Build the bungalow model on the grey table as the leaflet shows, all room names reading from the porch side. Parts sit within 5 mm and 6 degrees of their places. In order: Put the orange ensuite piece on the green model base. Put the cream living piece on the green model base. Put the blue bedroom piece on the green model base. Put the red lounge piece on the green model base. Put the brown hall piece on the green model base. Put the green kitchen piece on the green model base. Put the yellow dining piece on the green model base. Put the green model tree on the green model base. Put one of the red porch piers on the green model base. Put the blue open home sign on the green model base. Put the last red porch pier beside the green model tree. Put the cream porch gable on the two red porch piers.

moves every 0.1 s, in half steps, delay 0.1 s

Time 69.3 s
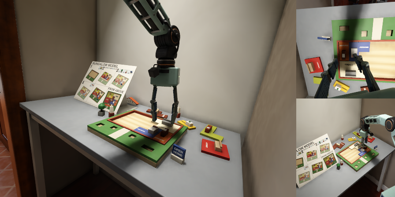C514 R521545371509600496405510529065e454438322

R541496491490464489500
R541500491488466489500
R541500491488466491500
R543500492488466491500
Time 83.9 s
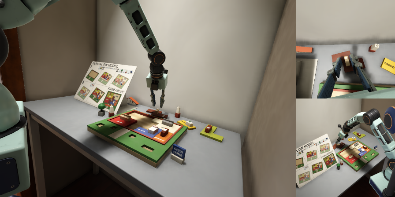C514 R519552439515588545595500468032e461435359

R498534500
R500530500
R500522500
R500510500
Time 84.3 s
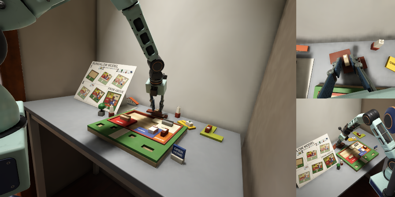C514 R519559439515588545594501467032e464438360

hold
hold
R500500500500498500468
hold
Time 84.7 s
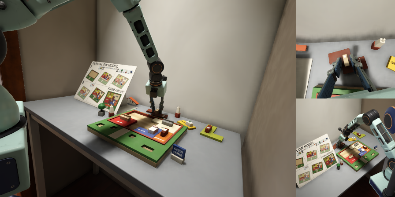C514 R519560439515588545594501467032e465438361

hold
hold
hold
hold
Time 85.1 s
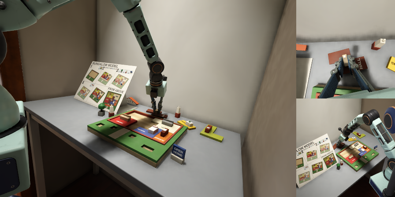C514 R519560439515588545595501468015e465438360

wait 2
R500478500500502500500
R499456498500504502500
R495436486497514503500
R492432475494524507500
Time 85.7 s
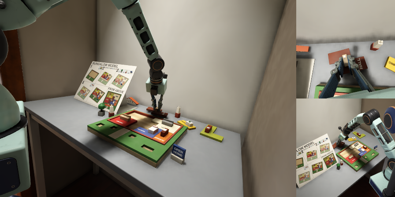C514 R519555439515588545594501466015e463436360

R487442468492530508500
R486458466492534508500
R486472464492536508500
R487480462490538508500
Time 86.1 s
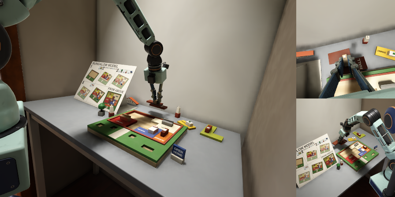C514 R517543432518591538585505447015e449429359

R486486464490538506500
R486490464493538504500
R486492464493538504500e445506516
R486492464493538504500
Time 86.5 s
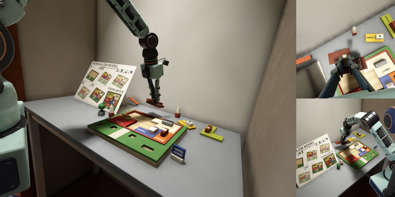C514 R513540424523594526566505425015e438428360

R484496465493538502500
R486498464494538501500e448514520
R486498464494538499500e443522525
R486498466494538499500e445524522
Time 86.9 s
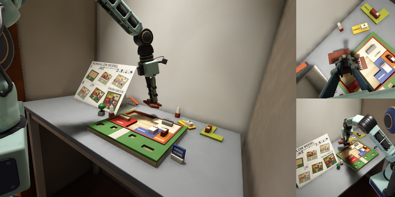C514 R510539416526595515542503409015e427430364

R486498464495538497500
R486500464495536497500
R484504463495536497500
R486504464497538495500
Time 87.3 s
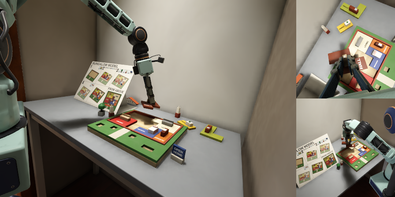C514 R507539408530595504515499401015e416434367

R486504464498538493500
R486506464496538493500
R486508466496536491500
R486512464498536491500
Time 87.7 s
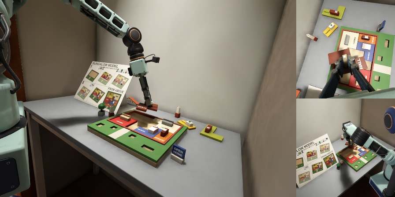C514 R504540400534594492486497401015e407440371

R484514463498536489500
R486520466498536489500
R485528468498534489500
R489534471498528489500
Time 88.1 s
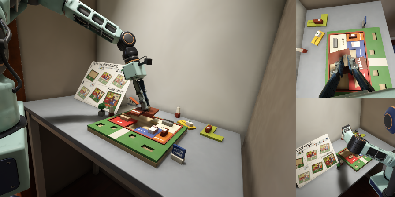C514 R501543392537591481459498409015e398449374

R492536482500518492500
R496534491499510496500
R499522496
hold
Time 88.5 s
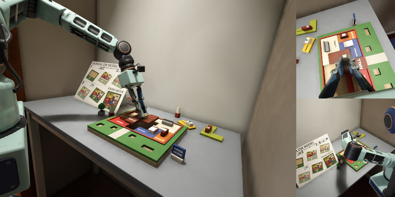C514 R499551388539588474445500416015e394457378

hold
hold
R500500500e505490497
R502504499502500500500e509488498
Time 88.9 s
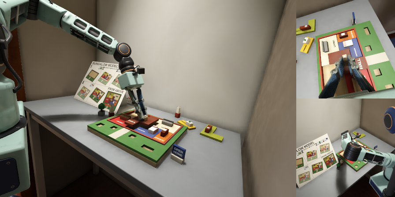C514 R499552388539588474445500416015e394458378

R503508497501500502500e508496502
R503510497
R500510500500500500500
R500510500
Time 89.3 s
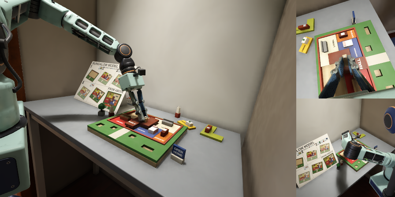C514 R499553387538589475445500416015e396457378

R500510500
R500510500
R500510500
R499510498
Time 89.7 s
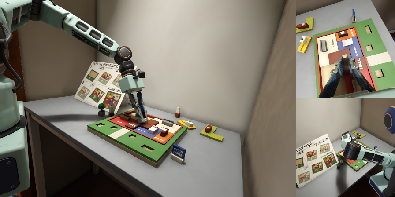C514 R499556387538589475445500416015e396458379

R499510498500500500510
R500506500500500500509
hold
hold
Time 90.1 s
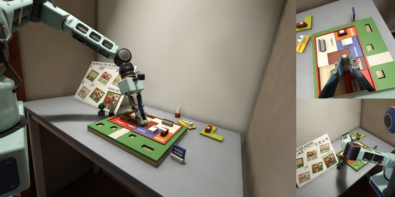C514 R499558387538589475445500416022e396459379

hold
hold
R500480500
R502458500500498500500
R518446500501490502500
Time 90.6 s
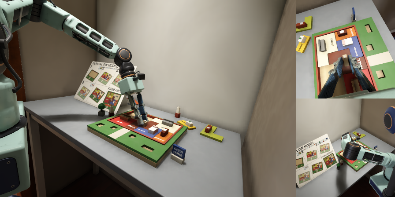C514 R499556387538589475445500416024e396458379

R536448503501480504510
R555464503501472504500
R563480505503466505500
R567492506502464507500
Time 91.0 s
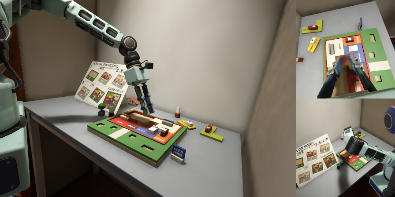C514 R506546388539590481457500410034e402449376

R565496505501464506500
R565498505501464504500
R565500505503464505500
R567500506502464507500
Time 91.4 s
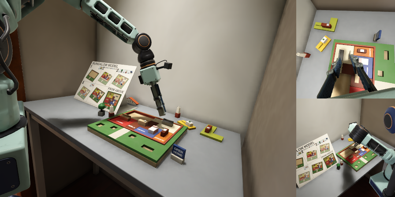C514 R521544389539592493483499401034e419440373

R567500506501464506500
R565500505501464506500
R563500505501464506500
R565500503501462506500
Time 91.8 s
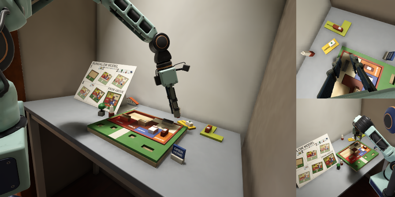C514 R535544390535594503511500401034e438435368

R565502505499462506500
R565500505499464506500
R565502505499464506500
R565504503499464506500
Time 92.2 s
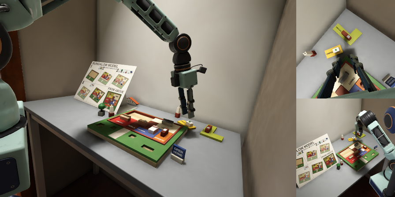C514 R550544392528595511538499407034e455436364

R565506505499464506500
R565508505497464503500
R565512505497464503500
R559518504497468503500
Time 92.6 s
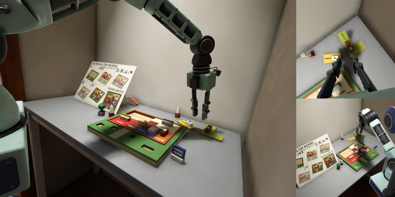C514 R564545393520597515562499421034e472443361

R553524502499472504500
R536528504500480502500
R520528503500488500500
R508518502
